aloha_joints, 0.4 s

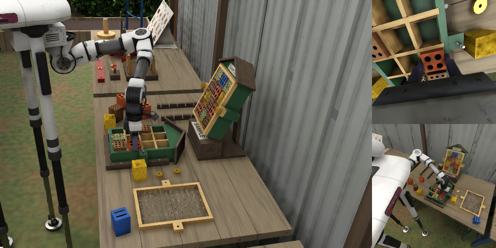R joints 12 103 103 119 84 72 -109, 389 -400 843, -1 0 -100, -34 -94 1, 50. Torso joints 618. Base. Camera -198 -1605 1730, 49 71 -51, 84 -54 6
[0.213, 1.803, 1.801, 2.071, 1.464, 1.251, -1.894, 0.46, 0.618, 0.000, 0.000, 0.000]

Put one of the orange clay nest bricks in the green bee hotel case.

[0.214, 1.803, 1.802, 2.071, 1.465, 1.251, -1.895, 0.57, 0.618, 0.000, 0.000, 0.000]
